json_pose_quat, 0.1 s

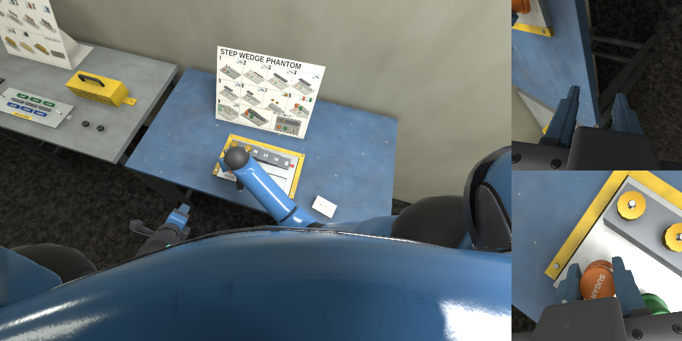R 475 48 65, 43 15 -89, 34 -94 0, 36. L 272 215 127, 61 0 -79, -64 59 -49, 40. Base. Head -7 66. Camera 89 -7 821, 41 -5 -91, -12 -99 0
{"right": {"position": [0.475, 0.048, 0.065], "rotation": [0.040, -0.958, -0.167, -0.229], "gripper": 0.036}, "left": {"position": [0.272, 0.215, 0.127], "rotation": [0.286, -0.427, 0.845, -0.146], "gripper": 0.040}, "base": [0.000, 0.000, 0.000], "head": [-0.119, 1.150]}

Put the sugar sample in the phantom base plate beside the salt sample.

{"right": {"position": [0.474, 0.047, 0.060], "rotation": [0.039, -0.957, -0.167, -0.233], "gripper": 0.000}, "head": [-0.121, 1.149]}
